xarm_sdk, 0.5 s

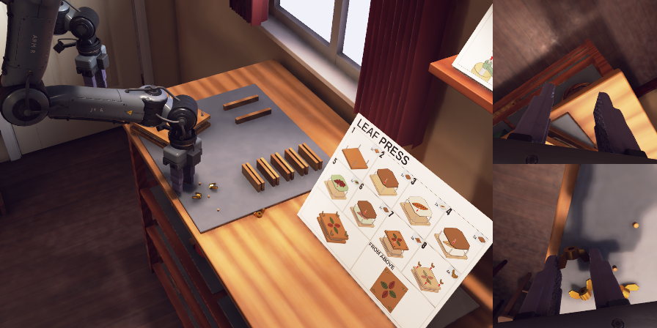R 230 -264 37, -9 -5 -100, 86 49 -10, 33. L 117 152 109, 0 0 -100, 65 76 0, 46. Base. Camera -77 -1310 1024, 32 69 -65, 91 -42 1
right.set_servo_cartesian([229.6, -264.3, 37.1, -174.3, -0.1, 119.8])
right.set_gripper_position(298)
left.set_servo_cartesian([117.5, 151.6, 108.5, -180.0, 0.0, 139.2])
left.set_gripper_position(413)
base.move(0.0, 0.0, 0.0)

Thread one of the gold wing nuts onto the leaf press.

right.set_servo_cartesian([234.2, -231.8, 88.7, -181.8, 0.8, 137.8])
right.set_gripper_position(285)
left.set_servo_cartesian([117.3, 151.5, 108.5, -180.0, 0.0, 139.2])
base.move(-0.1, 0.1, 0.0)
